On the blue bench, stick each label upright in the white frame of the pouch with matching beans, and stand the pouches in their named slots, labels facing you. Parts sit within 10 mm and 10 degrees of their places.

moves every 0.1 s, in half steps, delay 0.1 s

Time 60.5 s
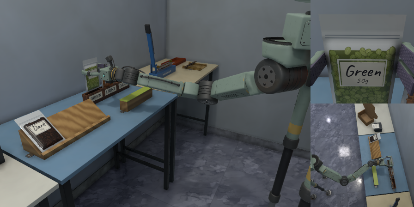C523 R417571531413500550550500587096e559588491

hold
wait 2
R498502501
R498506501
R500510500500502500500
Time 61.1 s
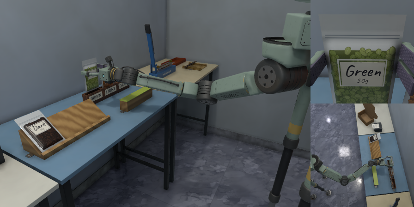C523 R417572531413500550550500587096e559588491

R500514500
R500518500
R500520500
R500524500
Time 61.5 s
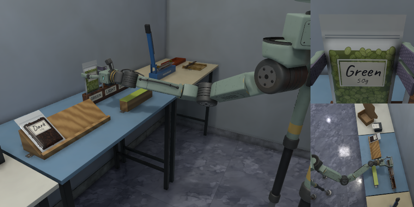C523 R417575531414500551551500586096e558590490

R500528500
R499534498
R499532498
R499528498
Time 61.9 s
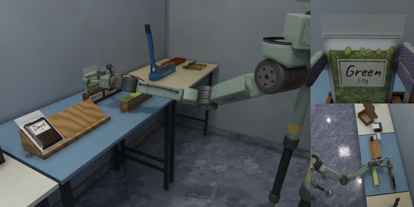C523 R417582531414500551551500586096e559593488

R500520500
R501512502
hold
hold
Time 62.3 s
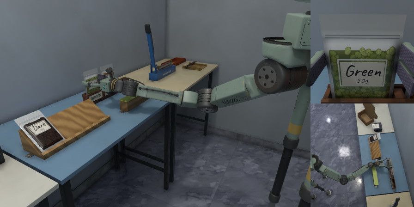C523 R417585531414500551551500586096e558596486

R500500500500500500510
R498500501500500500509
R496500502
R495498504
hold
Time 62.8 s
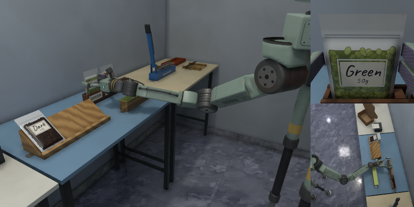C523 R416585531414500551551500586105e558595486

R502498499
R519498488
R537496475
R542494465499500498500
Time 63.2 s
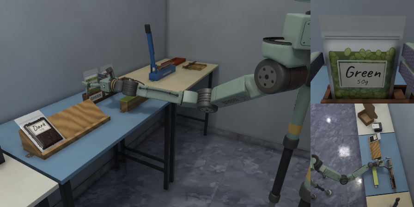C523 R418585530414500551551500586105e559596486

R536492457496500495500
R517494437493500488500
R497494421490500481500
R482494406485500476500
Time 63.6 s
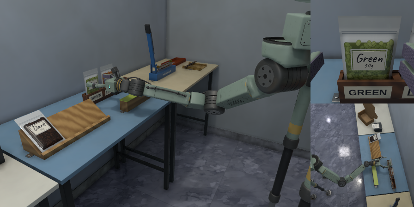C523 R425583520414505551551500586105e566598488

R474494398484500472500
R472494399484500472500
R474494402484500472500
R473494401484500472500
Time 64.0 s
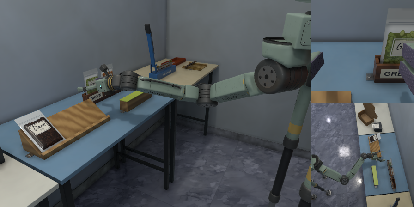C523 R420582499417527549551500586105e556590489

R473494401484500472500
R474492398484498472500
R475494400484500472500
R474494402484500472500
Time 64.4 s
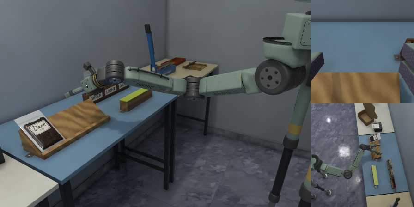C523 R414581474426552543551500586105e535577480

R473494401484500472500
R474492398484500472500
R476494402485500474500
R474500413486500478500
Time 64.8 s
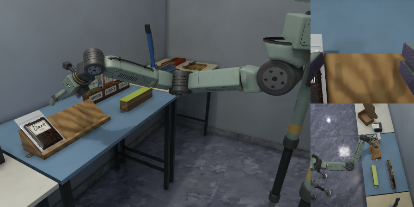C523 R409580455438569537551500586105e523568469

R471510421488500481500
R466520436492500486500
R461528449494498492500
R460536463
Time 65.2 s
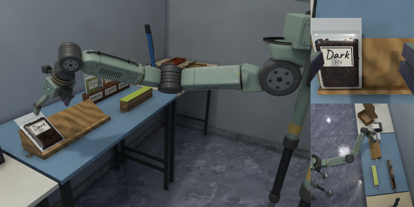C523 R401582436450581530551500586105e511559449

R463536474500500500500
R472530486
R481518491
R490508498
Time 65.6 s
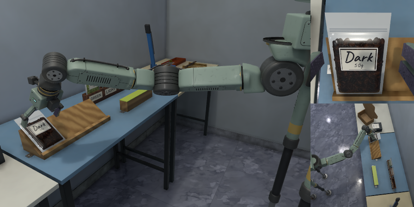C523 R395589431451582529551500586105e508558441

hold
hold
hold
R498504501
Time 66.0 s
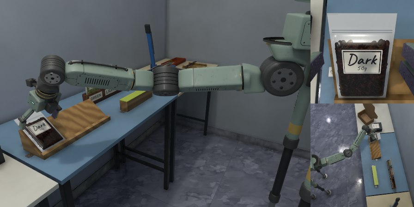C523 R393590430451582529551500586105e508558440

R496506502
R493512505
R490516507
R490520507498498501500
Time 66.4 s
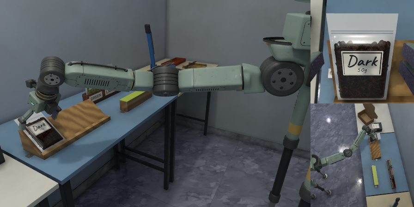C523 R393591431451582529551500586105e508558439

R490518507
R491516508
R493512503
R496508502
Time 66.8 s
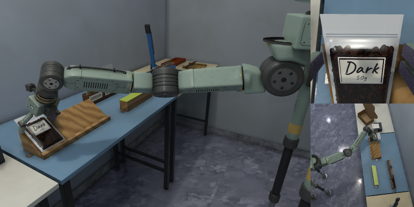C523 R390596433450582528550501586105e508558437

hold
R500500500
R500500500500500500481
hold
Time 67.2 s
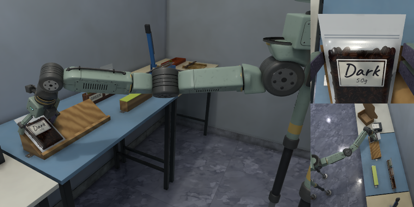C523 R390596433450582528550501586105e508558437

hold
hold
hold
hold
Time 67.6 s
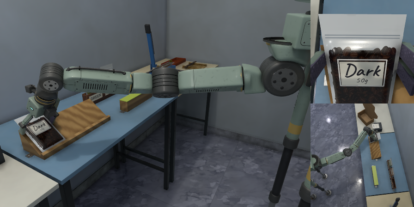C523 R390596433450582528550501586097e508558437

hold
hold
R500500500
R502498499
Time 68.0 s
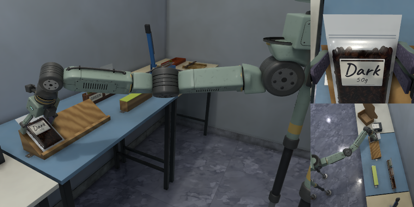C523 R390596433450582528550501586088e508558437

R504490498
R508480494501500502500
R511468495502500506500
R516462497505500507500
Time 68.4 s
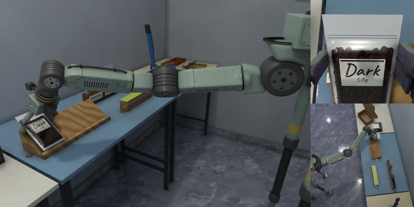C523 R391593432449581529550501586090e508558438

R519458499507500510495
R520456500507502512500
R516464502507502510500
R511476500505500507500
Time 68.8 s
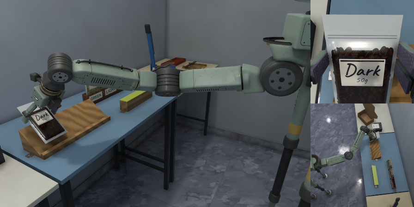C523 R396583432442575533551501586090e511561447

R504488500
R501494502501500502500
hold
hold
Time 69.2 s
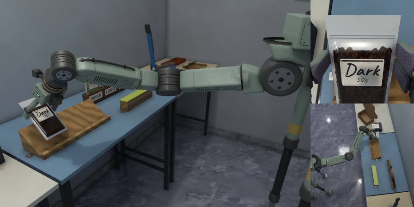C523 R396581432441573534551501586086e511561448

hold
R505496513502500504496
R511488530505500507500
R520476557507500510500e525508559
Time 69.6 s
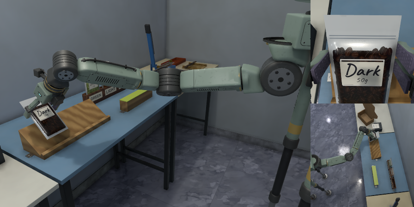C523 R398580435439571535550500586086e512562452

R526466578509500516500
R532460591510500519500
R533462593512500519500
R534466596512500519500
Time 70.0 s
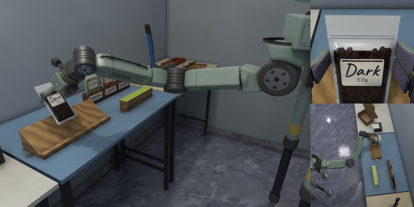C523 R403573451431561540550501586085e519565465

R537470597511500517500
R539478597509500516500
R541488596508500514500
R543494597508500514490
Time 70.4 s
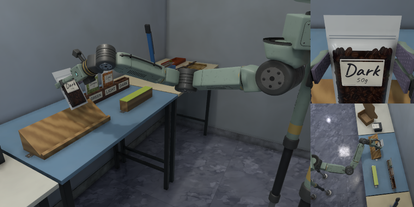C523 R412567472424548544550500587087e532570480

R546498598507500512490
R548500597507500512505
R548500599507500512500
R545500596507500512505
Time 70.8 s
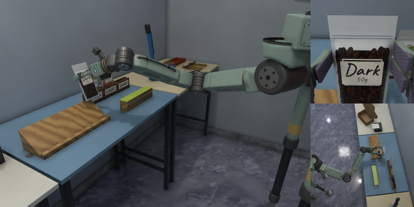C523 R423567496419537546550500587084e552579493

R547498600507502512500
R544500594507500510500
R545500596507500512500
R547500595507500512500
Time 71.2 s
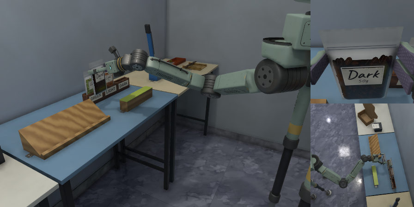C523 R432566515417528548550500587093e564582497

R548500599507500512500
R548500599507500512500
R546500598507500512500
R545500596505500513500
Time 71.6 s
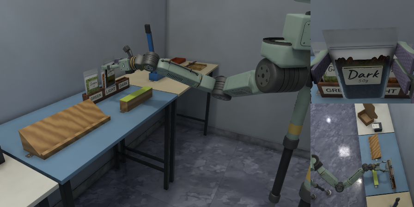C523 R443566537415517549550499587087e578586500

R547500595505500513500
R548500599507502512500
R545498596507502510500
R535500587507500510500
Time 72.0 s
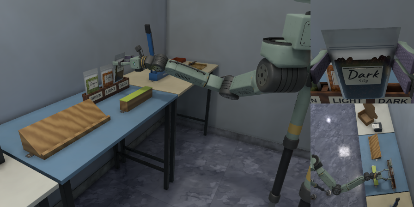C523 R454566561414506550550500587088e590585502

R522504578506500508500
R499510565502500506500
R479510552502500504500
R463512540
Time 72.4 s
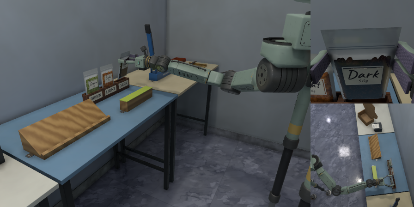C523 R455568576413500550550500587088e588579504

R457516531
R467512519
R479508511
R489502505
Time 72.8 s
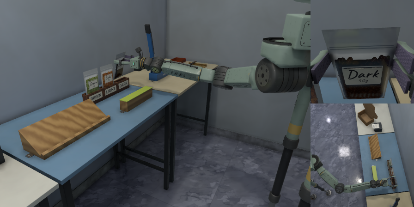C523 R448570581413500550550500587088e580575505

hold
hold
hold
hold
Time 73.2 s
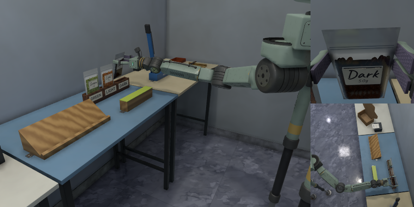C523 R447570581413500550550500587087e578574505

R498498501
R498496501499500498500
R499490498496500495500
R502484499492502492500
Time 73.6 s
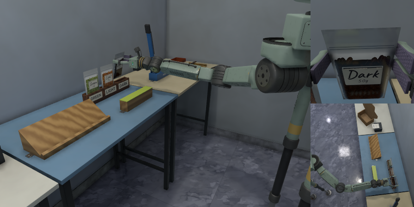C523 R447570581413501550550500587088e578574505

R502484499491502489500
R502490499489500485500e509436516
R504494498486500482500
R504498498486502482500
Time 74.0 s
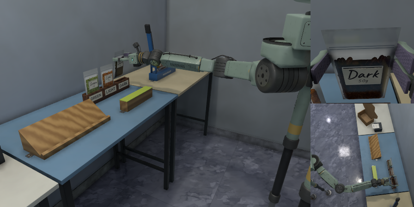C523 R447567581415515550551502586089e580559509

R502498499489502485500
R501500497492500491500
hold
R500498500499500498500
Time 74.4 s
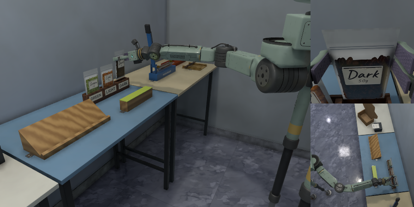C523 R448567581417525549552504585087e579550509

hold
hold
R500504500
R500506500
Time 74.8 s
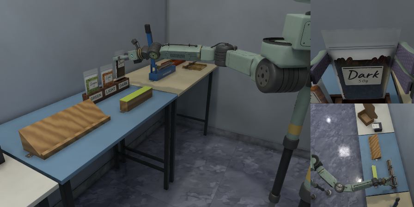C523 R448567581417525549552504585089e579549509

R500510500
R500512500
R502516499
R501520497
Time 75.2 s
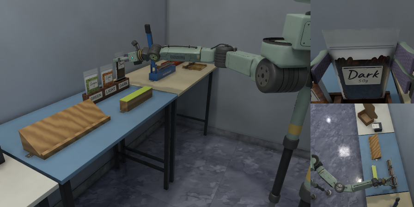C523 R448570581417525549552504585087e579551509

R500522500
R498524501
R500528500
R500532500
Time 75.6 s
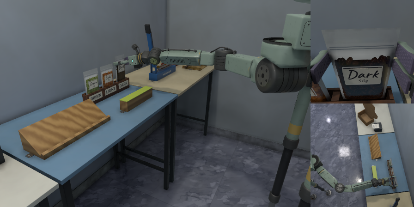C523 R448574581417525549552503585088e579554509

R500534500
R500528500
R500520500
R500512500
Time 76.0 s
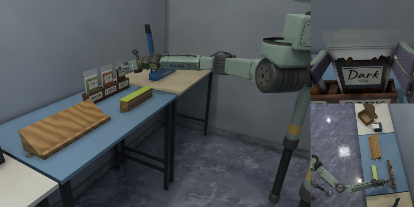C523 R448581581417525549552504585089e579560508

R500506500
hold
hold
R501504502500500500518
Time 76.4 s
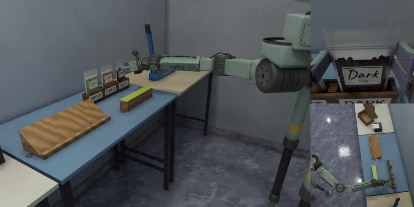C523 R448582581417525549552503585087e578560508

R499504503
R496502502
R496498500
R497498499
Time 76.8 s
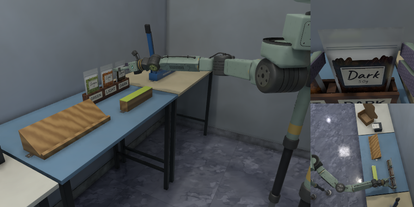C523 R447582581417525549552503585106e578560508

R503498497
R521492487
R540484477
R550474470
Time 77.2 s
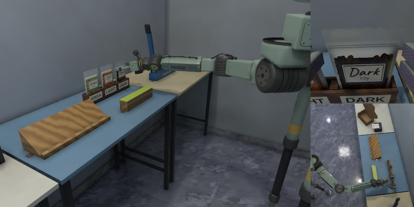C523 R452580578417525550552503585106e584562509

R554468468
R558460467e572502502
R559452464
R553454467
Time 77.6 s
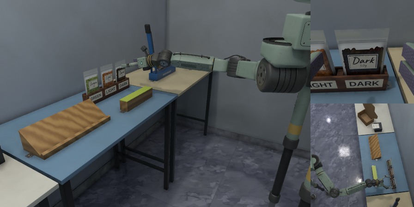C523 R464572571417525550552503585106e600563509

R543460473
R529472481
R519482488
hold
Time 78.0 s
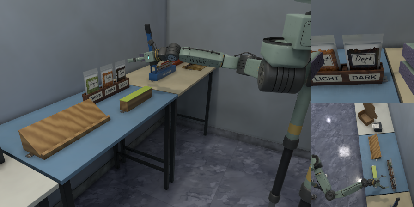C523 R471565567417525550552503585106e607561509

R502498499
hold
hold
hold
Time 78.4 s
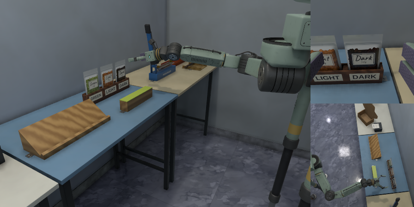C523 R472565566417525549552503585106e608560509

hold
hold
hold
hold
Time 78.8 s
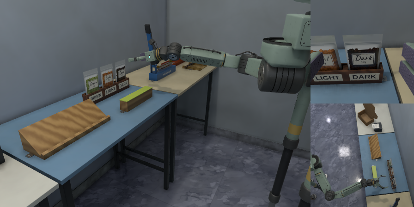C523 R472565566417525549552503585106e608560509

done
